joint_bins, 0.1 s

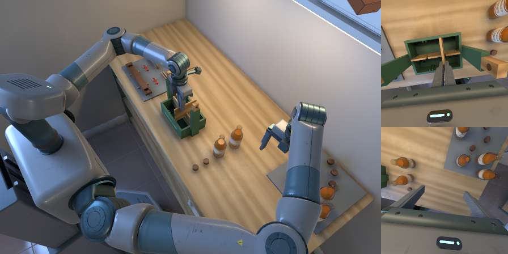R joints 113 53 -101 88 -77 98 -145, 630 -401 268, 0 0 -100, 0 -100 0, 128. L joints 90 29 -84 107 -88 93 -109, 566 83 145, 0 -4 -100, -12 -99 5, 5. Torso joints 715. Base. Camera 150 -494 1034, 35 43 -83, 78 -63 0

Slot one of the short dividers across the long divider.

128 128 128 128 128 128 128 255 128 128 128 127 128 128 128 0 128 128 128 128
